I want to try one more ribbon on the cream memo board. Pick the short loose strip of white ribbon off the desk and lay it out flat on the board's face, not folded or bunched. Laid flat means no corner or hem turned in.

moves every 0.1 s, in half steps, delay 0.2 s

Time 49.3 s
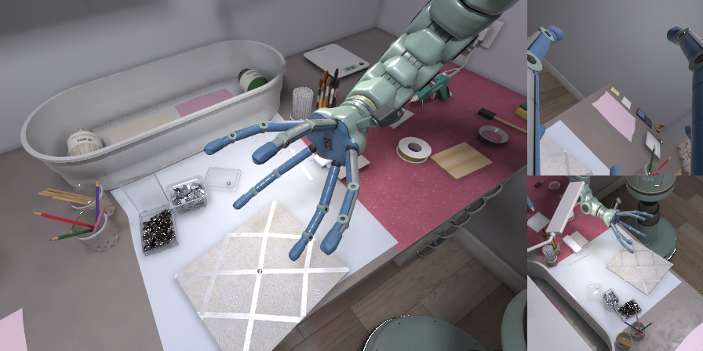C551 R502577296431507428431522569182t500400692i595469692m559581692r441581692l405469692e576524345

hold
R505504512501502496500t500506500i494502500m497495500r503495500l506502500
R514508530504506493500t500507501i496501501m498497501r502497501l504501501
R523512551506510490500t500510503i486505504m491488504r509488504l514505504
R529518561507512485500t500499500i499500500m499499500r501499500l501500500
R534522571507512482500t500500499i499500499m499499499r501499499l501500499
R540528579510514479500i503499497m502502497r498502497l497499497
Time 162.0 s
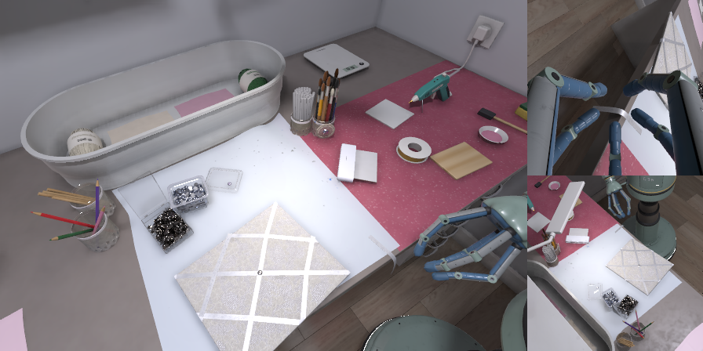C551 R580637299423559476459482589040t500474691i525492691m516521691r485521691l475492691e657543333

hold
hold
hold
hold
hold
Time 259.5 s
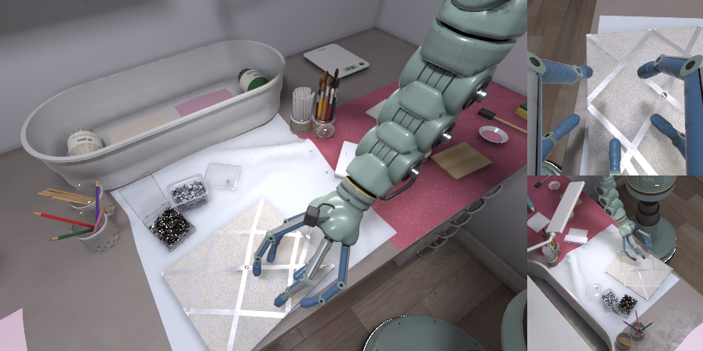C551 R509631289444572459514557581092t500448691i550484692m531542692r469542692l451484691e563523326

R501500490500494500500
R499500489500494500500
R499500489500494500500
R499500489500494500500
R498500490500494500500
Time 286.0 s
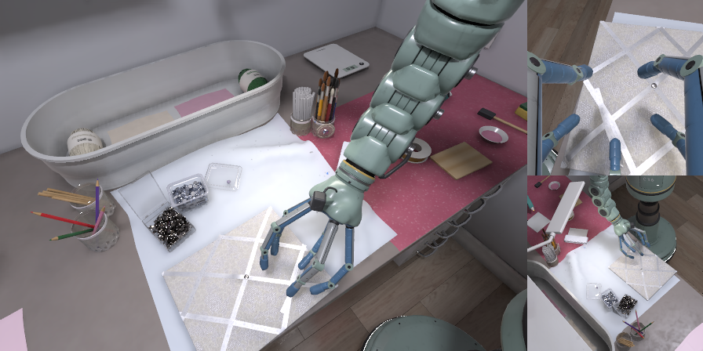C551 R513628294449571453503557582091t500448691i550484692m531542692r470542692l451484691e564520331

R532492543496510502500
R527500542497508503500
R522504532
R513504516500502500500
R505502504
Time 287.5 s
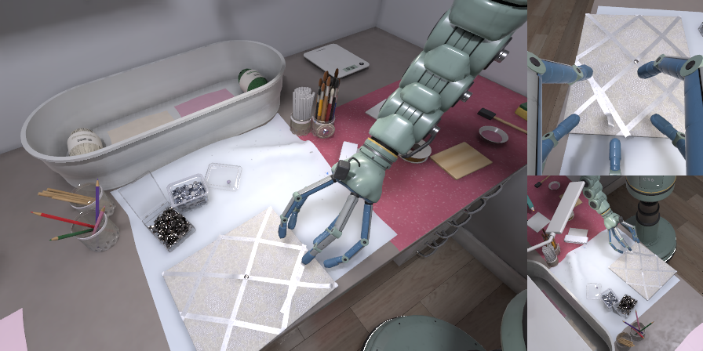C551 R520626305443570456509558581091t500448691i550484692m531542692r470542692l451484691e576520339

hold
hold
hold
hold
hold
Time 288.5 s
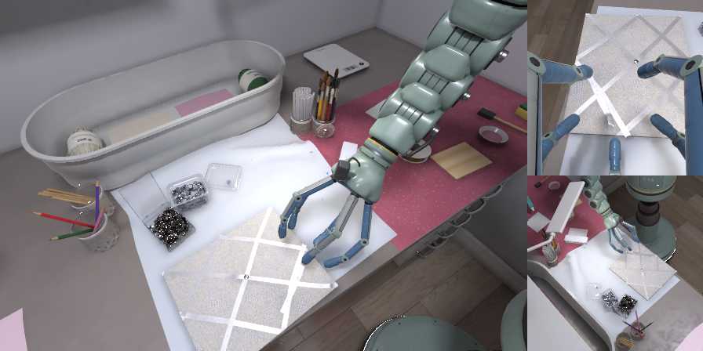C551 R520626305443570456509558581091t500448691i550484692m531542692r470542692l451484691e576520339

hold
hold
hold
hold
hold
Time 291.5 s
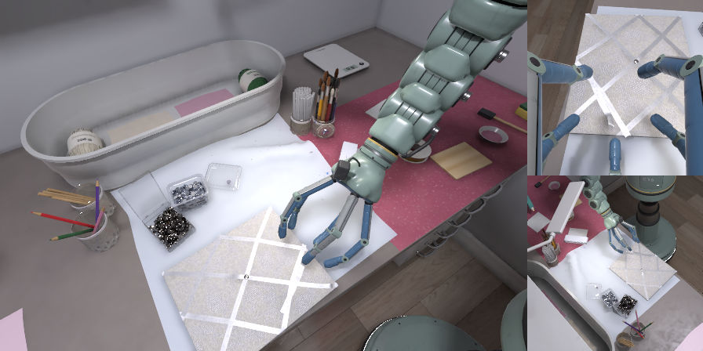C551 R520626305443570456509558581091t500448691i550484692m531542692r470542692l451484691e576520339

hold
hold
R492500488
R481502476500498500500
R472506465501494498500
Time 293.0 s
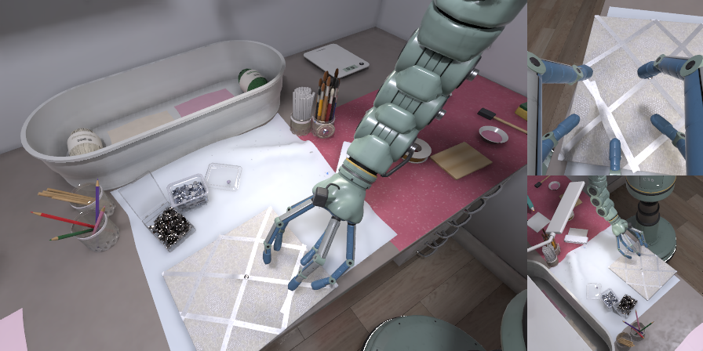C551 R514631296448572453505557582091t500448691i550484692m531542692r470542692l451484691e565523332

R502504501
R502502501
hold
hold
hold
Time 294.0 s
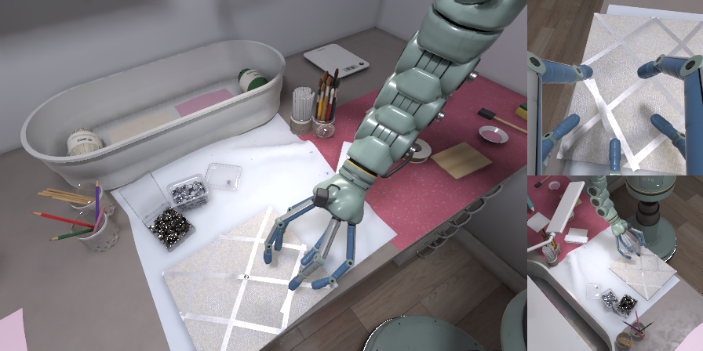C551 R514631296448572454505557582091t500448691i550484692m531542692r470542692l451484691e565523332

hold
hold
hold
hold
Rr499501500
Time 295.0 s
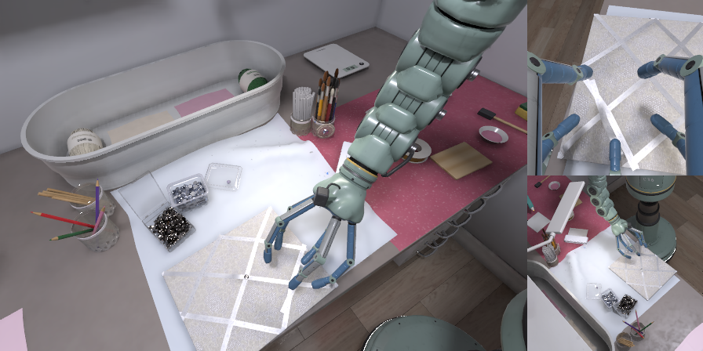C551 R514630297448572454505556582092t500448691i550484692m531542692r469542691l451484691e565522333

R527478530496510502500e536486525
R531488534496508502500e540494527
R528500532497506503500e532508524
R516504519
R506504508
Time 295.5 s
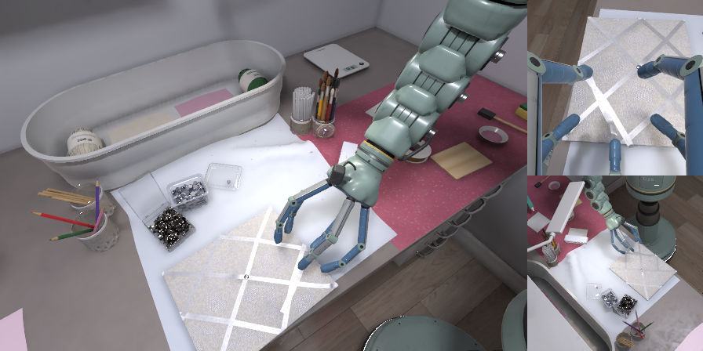C551 R520626304443569456509558581092t500448691i550484692m531542692r469542691l451484691e575519338

R500502500
hold
hold
hold
hold
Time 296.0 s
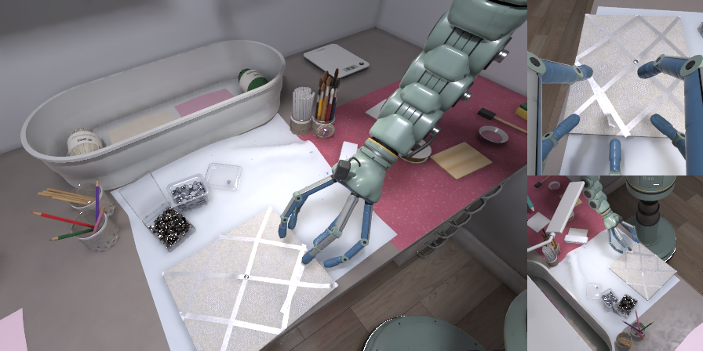C551 R520626305443569456509559581092t500448691i550484692m531542692r469542691l451484691e575520339

hold
hold
hold
hold
hold
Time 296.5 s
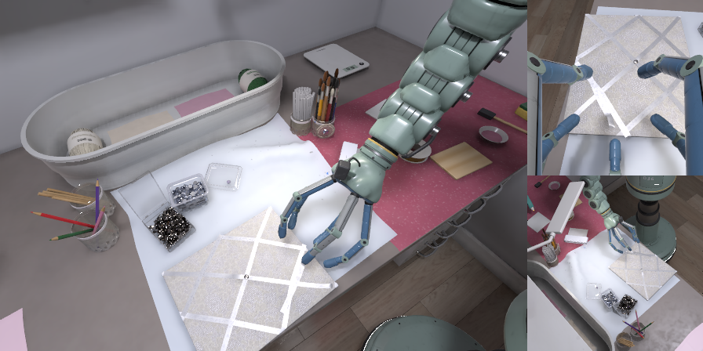C551 R520626305443569456509559581092t500448691i550484692m531542692r469542691l451484691e575520339

hold
hold
hold
hold
hold
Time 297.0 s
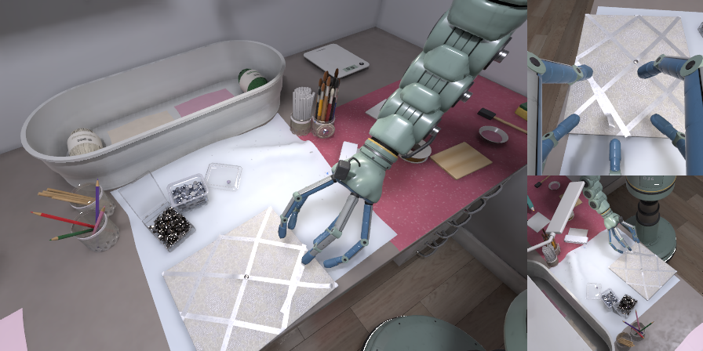C551 R520626305443569456509559581092t500448691i550484692m531542692r469542691l451484691e575520339

hold
hold
hold
hold
hold
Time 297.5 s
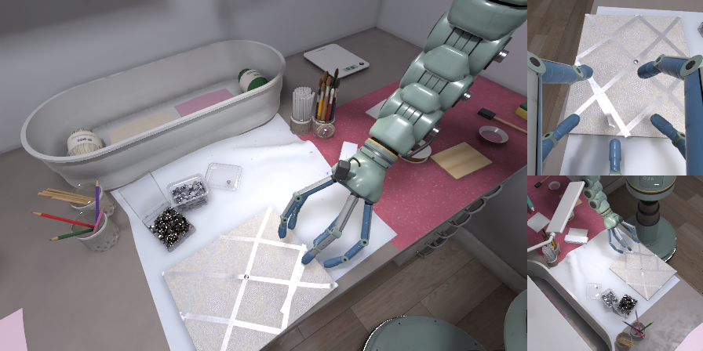C551 R520626305443569456509559581092t500448691i550484692m531542692r469542691l451484691e575520339

hold
hold
hold
hold
hold
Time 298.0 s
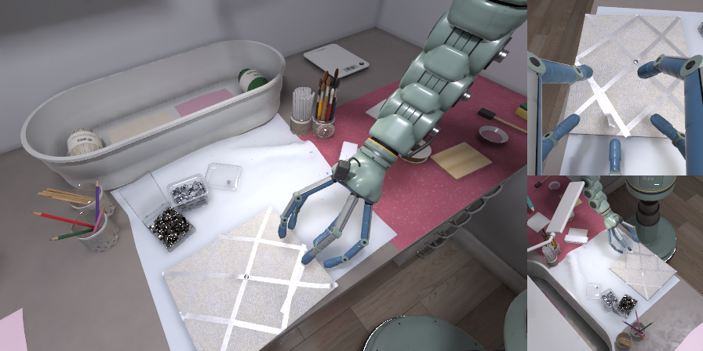C551 R520626305443569456509559581092t500448691i550484692m531542692r469542691l451484691e575520339

hold
hold
hold
hold
hold
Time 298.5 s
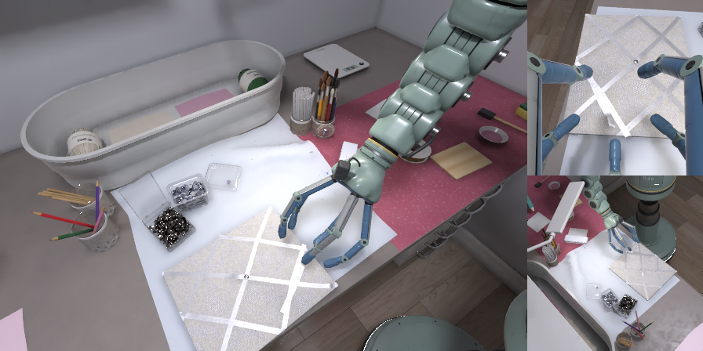C551 R520626305443569456509559581092t500448691i550484692m531542692r469542691l451484691e575520339

hold
hold
hold
hold
hold
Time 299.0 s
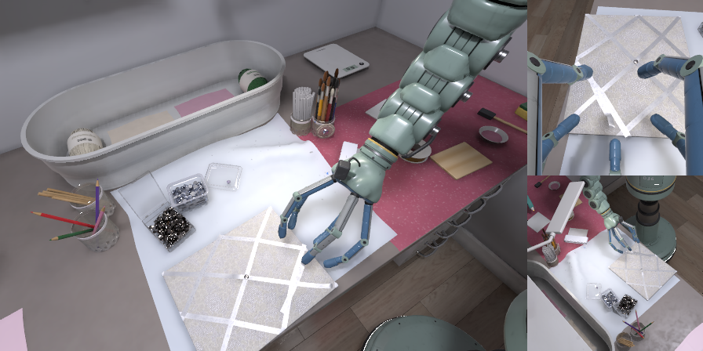C551 R520626305443569456509559581092t500448691i550484692m531542692r469542691l451484691e575520339

hold
hold
hold
hold
hold
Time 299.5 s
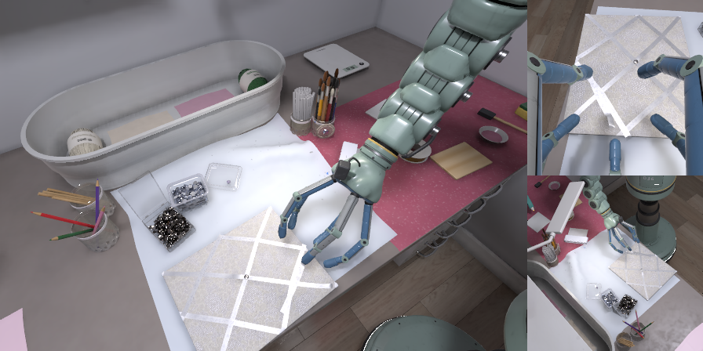C551 R520626305443569456509559581092t500448691i550484692m531542692r469542691l451484691e575520339

hold
hold
hold
hold
hold
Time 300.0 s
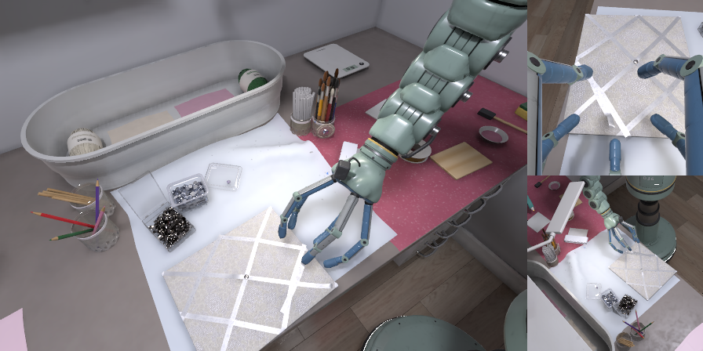C551 R520626305443569456509559581092t500448691i550484692m531542692r469542691l451484691e575520339

hold
hold
hold
hold
hold
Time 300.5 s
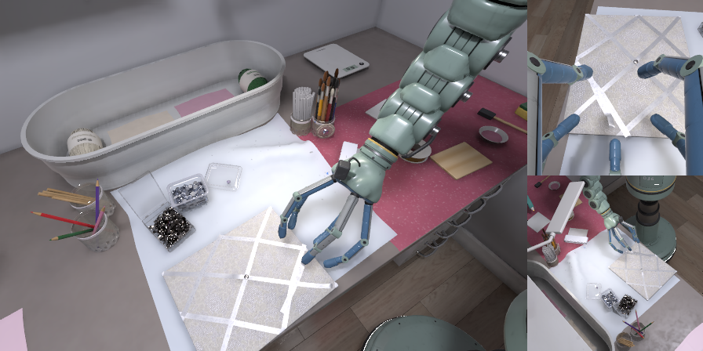C551 R520626305443569456509559581092t500448691i550484692m531542692r469542691l451484691e575520339

hold
hold
hold
hold
hold
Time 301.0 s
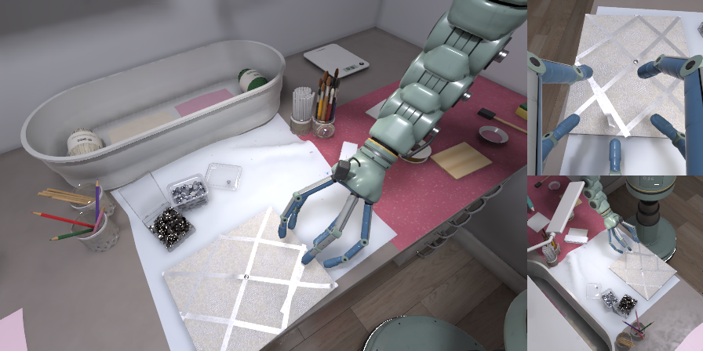C551 R520626305443569456509559581092t500448691i550484692m531542692r469542691l451484691e575520339

hold
hold
hold
hold
hold
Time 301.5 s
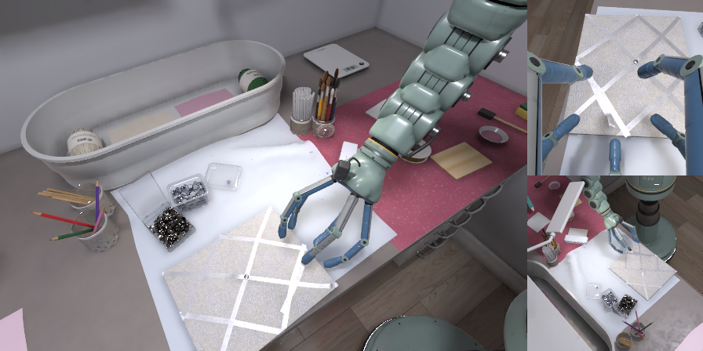C551 R520626305443569456509559581092t500448691i550484692m531542692r469542691l451484691e575520339

hold
R511490515500502500500
R521480531500508500500
R529476546500516500500
R534478553500524500500
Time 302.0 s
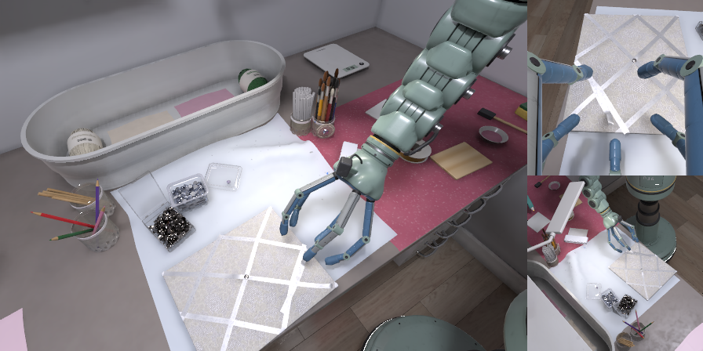C551 R523624308442569458511558580092t500448691i550484692m531542692r469542691l451484691e579518340

R540482558500530500500
R540486558498534499500
R537490555498536499500
R537494552500536500500
R537498550500536500500
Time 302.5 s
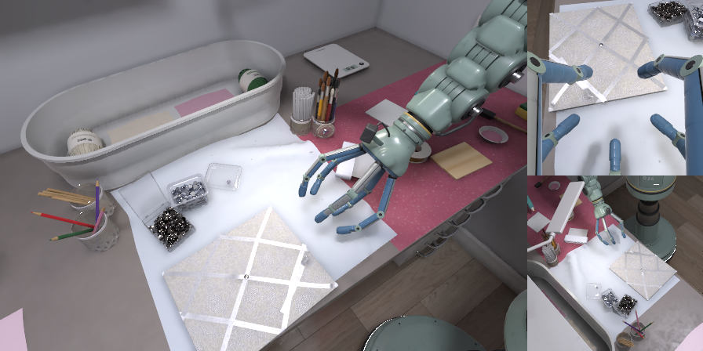C551 R532619324432569476534558574092t500448691i550484692m531542692r469543691l451484691e599514343

R534498550500536500500
R533500551500536497500
R533500551500536500500
R532504548500536500500e555510479
R534506550500536500500e548512478
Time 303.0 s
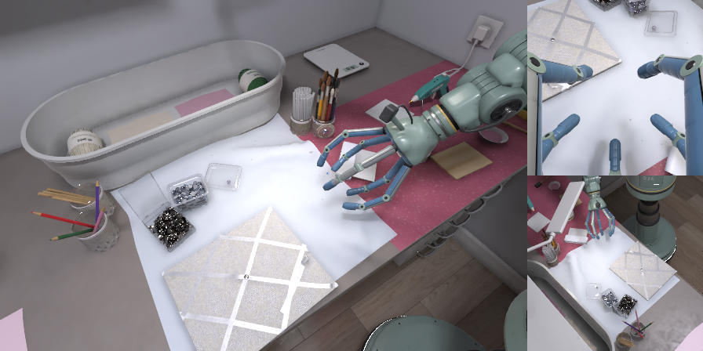C551 R541619339428569500556559558092t500448691i550484692m531542692r469543691l451484691e619516339

R533508551500536500500e539512478
R533510551501536498500e532512478
R534514550500532497500
R532516548498528499500e509512492
R526518540500518500500e498510509
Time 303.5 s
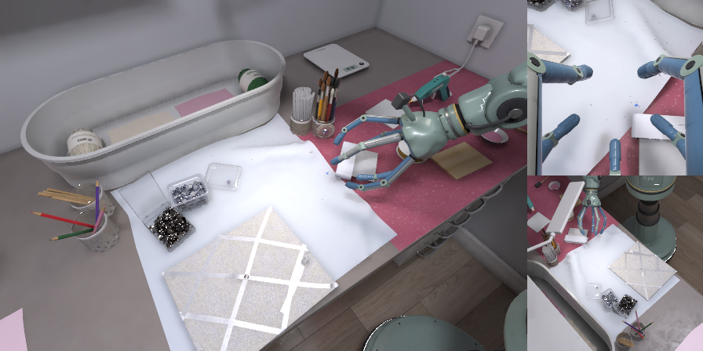C551 R550621354432570523572558537092t500448691i550484692m531542692r469543691l451484691e628520334

R518516531503512500500e491508516
R509510518e494506510
Re499502502
hold
hold
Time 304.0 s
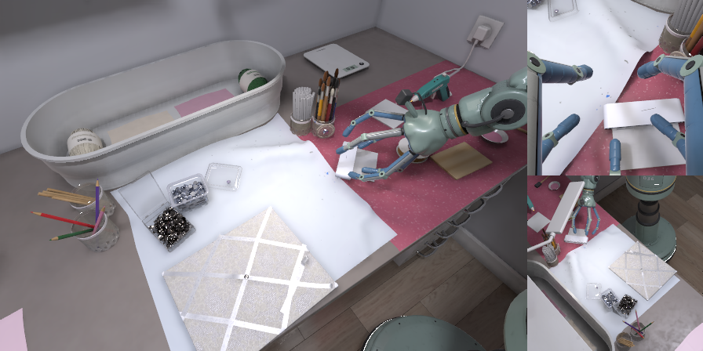C551 R555625361435570530576558530092t500448691i550484692m531542692r469543691l451484691e627521337

hold
hold
hold
hold
hold
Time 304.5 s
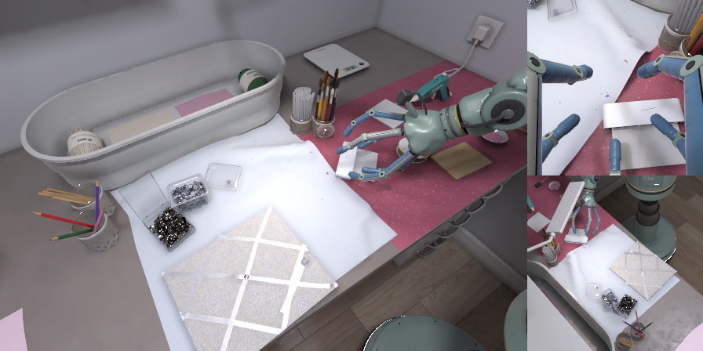C551 R555625361435570530576558530092t500448691i550484692m531542692r469543691l451484691e627521336

hold
hold
hold
hold
hold
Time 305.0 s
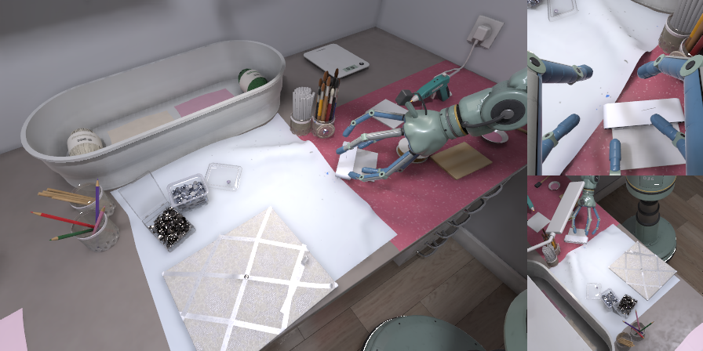C551 R555625361435570530576558530092t500448691i550484692m531542692r469543691l451484691e627521336

hold
hold
hold
hold
hold
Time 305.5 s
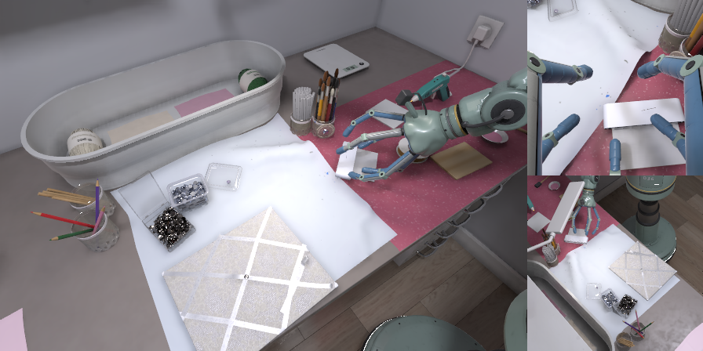C551 R555625361435570530576558530092t500448691i550484692m531542692r469543691l451484691e627521336

hold
hold
hold
hold
hold
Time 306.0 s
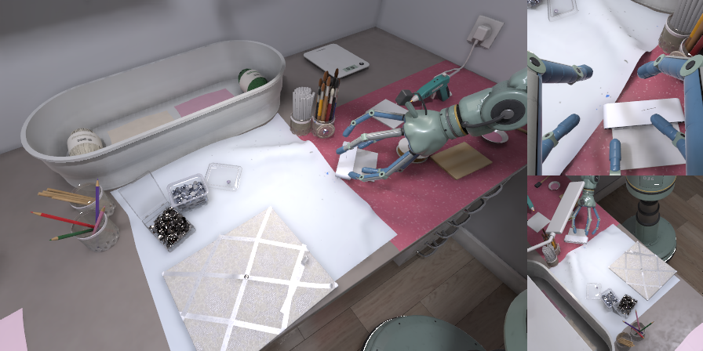C551 R555625361435570530576558530092t500448691i550484692m531542692r469543691l451484691e627521336

hold
hold
hold
hold
hold
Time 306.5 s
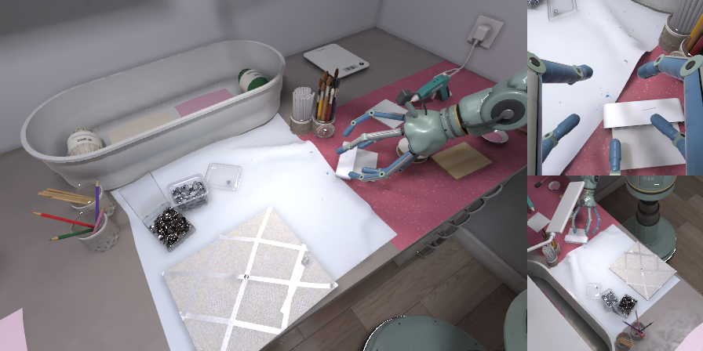C551 R555625361435570530576558530092t500448691i550484692m531542692r469543691l451484691e627521336

hold
hold
hold
hold
hold
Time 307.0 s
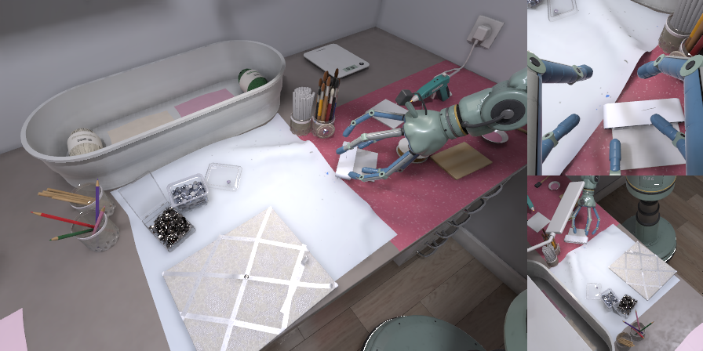C551 R555625361435570530576558530092t500448691i550484692m531542692r469543691l451484691e627521336

hold
hold
hold
hold
hold
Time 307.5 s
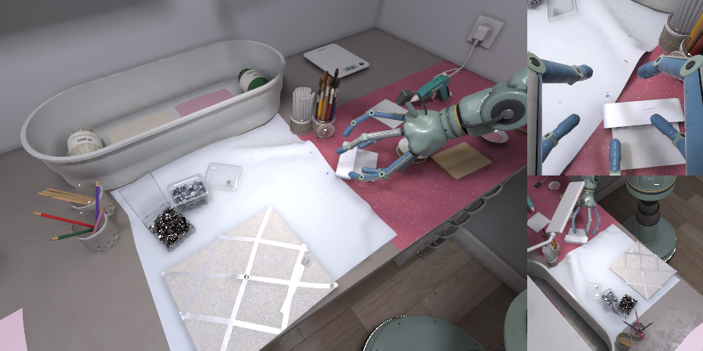C551 R555625361435570530576558530092t500448691i550484692m531542692r469543691l451484691e627521336

hold
R503500500
R517502499
R534504494
R546508492
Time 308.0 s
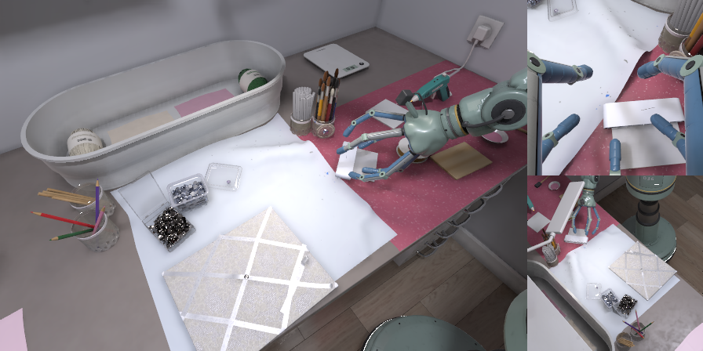C551 R556625361435570530576558530092t500448691i550484692m531542692r469543691l451484691e628522336

R551516493
R542524497
R530528499
R509524502
R490518502
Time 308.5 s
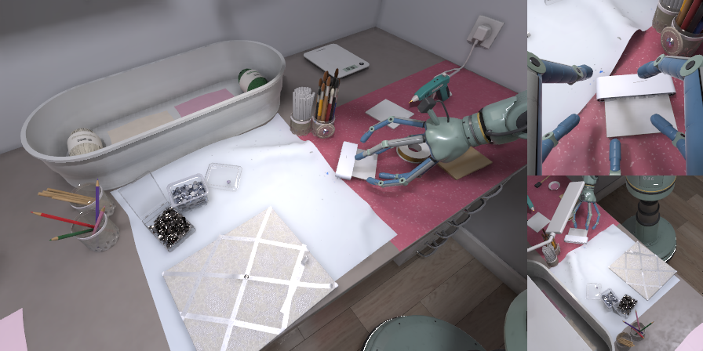C551 R567630360434569530575558530092t500448691i550484692m531542692r469543691l451484691e637526336

R477512502
R475504502
R471500504
R466498506
R464500506
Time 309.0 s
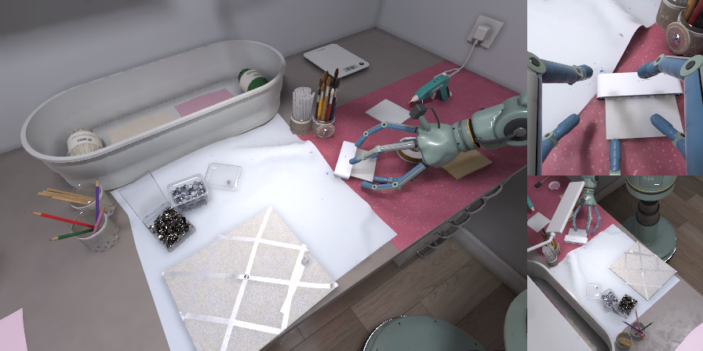C551 R562632360435570529575558530092t500448691i550484692m531542692r469543691l451484691e630528337

R464500506
R463500503e458498509
R465500504e458498509
R468500504500500500500e462498504
R472500502
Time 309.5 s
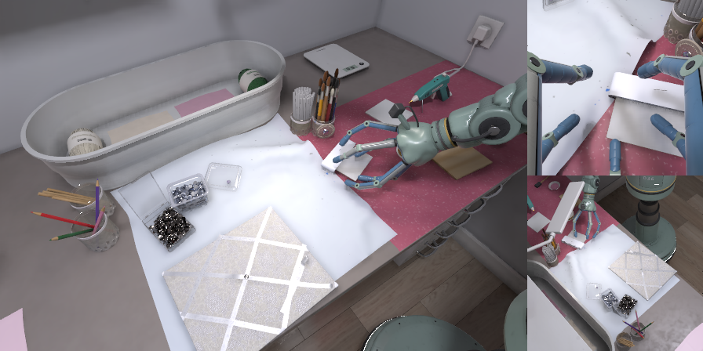C551 R552632361435570530576558530092t500448691i550484692m531542692r469543691l451484691e618527339

R493498496
R509492489
R514478486
R510466485e540476490
R499456483e533470489
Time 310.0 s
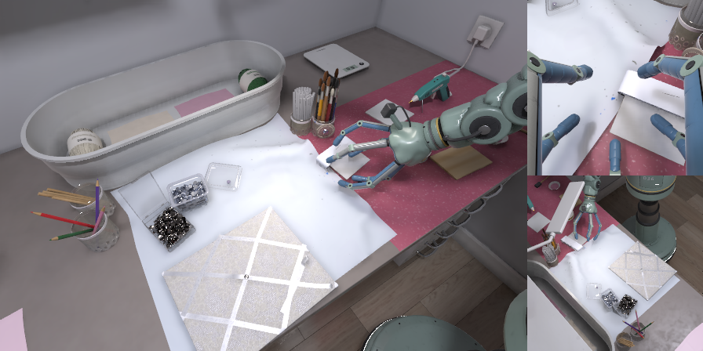C551 R551630360435570530576558530092t500448691i550484692m531542692r469543691l451484691e619526338

R489452482e522464493
R483456486e508466499
R486468486e498472506
R492482491e494484508
hold
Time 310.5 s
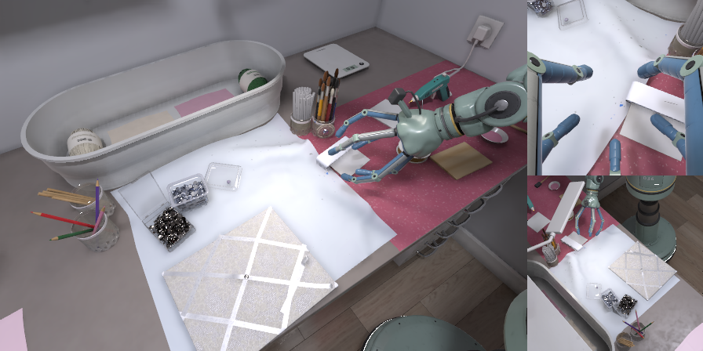C551 R548619356435570530576558530092t500448691i550484692m531542692r469543691l451484691e624518336

hold
hold
hold
hold
hold
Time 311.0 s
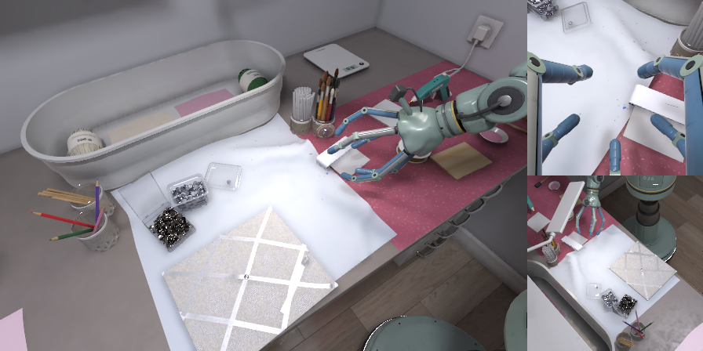C551 R548619356435570530576558530092t500448691i550484692m531542692r469543691l451484691e623517336

hold
hold
hold
hold
hold
